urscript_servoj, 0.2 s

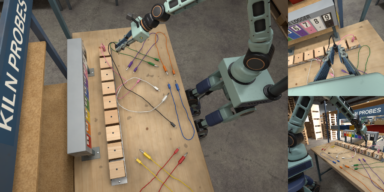R joints 40 28 18 104 46 12 -67, 658 -221 239, 70 -3 -72, -4 -100 1, 16. Torso joints 384. Base. Camera 664 421 1008, -10 -40 -91, -99 16 4
servoj([0.7043, 0.4936, 0.3176, 1.8094, 0.7976, 0.2042, -1.1688])
rq_move(225)
set_torso([0.384])
set_base([0.000, 0.000, 0.0000])

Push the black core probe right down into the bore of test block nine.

servoj([0.8840, 0.6805, 0.5426, 1.6848, 0.7840, 0.1343, -1.3176])
rq_move(254)
set_base([0.000, 0.000, 0.0002])
